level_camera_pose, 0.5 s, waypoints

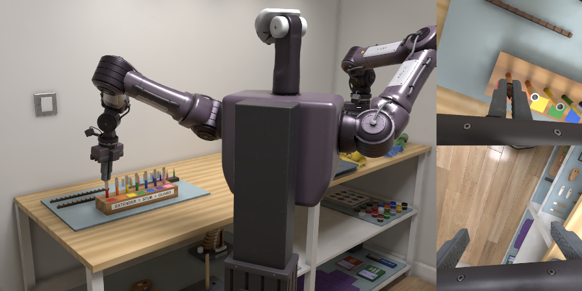R 488 343 1500, 0 100 0, -92 0 39, 110. L -396 490 1489, -13 99 9, 56 0 83, 6. Base. Camera 621, 0 24 97, 100 0 0
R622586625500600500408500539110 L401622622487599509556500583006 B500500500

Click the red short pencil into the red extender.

R621586625500600500408500539110 L400622623487599508555500583020
